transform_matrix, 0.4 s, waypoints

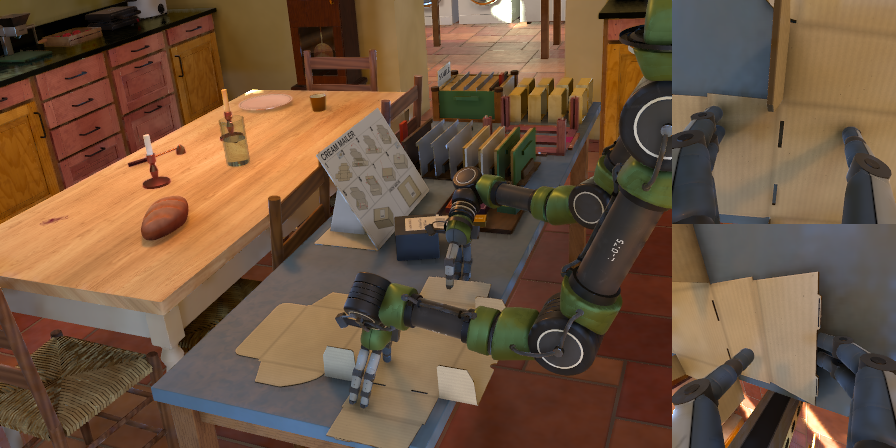R 537 -259 35, 0 42 -91, 0 -91 -42, 66, tips 0 -42 145, 12 41 146, -12 41 146. L 591 117 18, 18 2 -98, 0 -100 -2, 126, tips 0 75 146, 12 -74 147, -12 -74 147. Base. Camera 49 1240 915, 42 -81 -41, -90 -42 -11
right matrix: 1.000 0.001 0.001 0.537 0.000 -0.906 0.423 -0.259 0.002 -0.423 -0.906 0.035; gripper: 0.066; thumb: 0.000 -0.042 0.145; index: 0.012 0.041 0.146; middle: -0.012 0.041 0.146
left matrix: 0.984 0.002 0.177 0.591 -0.001 -1.000 0.018 0.117 0.177 -0.018 -0.984 0.018; gripper: 0.126; thumb: 0.000 0.075 0.146; index: 0.012 -0.074 0.147; middle: -0.012 -0.074 0.147
base: 0.000 0.000 0.000

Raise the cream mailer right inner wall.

right matrix: 1.000 -0.001 0.001 0.538 -0.001 -0.906 0.424 -0.249 0.000 -0.424 -0.906 0.038; middle: -0.012 0.040 0.146
left matrix: 0.985 0.000 0.174 0.590 -0.001 -1.000 0.005 0.116 0.174 -0.005 -0.985 0.008; gripper: 0.117; thumb: 0.000 0.070 0.148; index: 0.012 -0.074 0.146; middle: -0.012 -0.053 0.152
